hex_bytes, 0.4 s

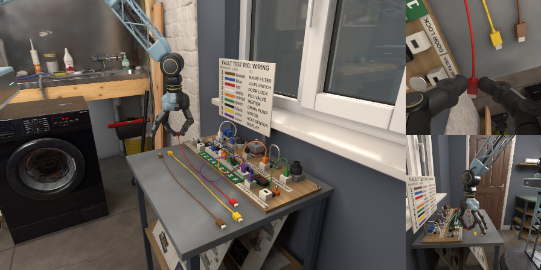R -115 362 985, 1 100 7, -99 1 -10, 12, tips 0 -19 176, 30 105 170, 0 16 178, -30 106 171. Base. Camera 447, -1 36 93, 100 2 0

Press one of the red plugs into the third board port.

7CC6D07FE840783B33FFF800800800800800800800800800800800800800800800
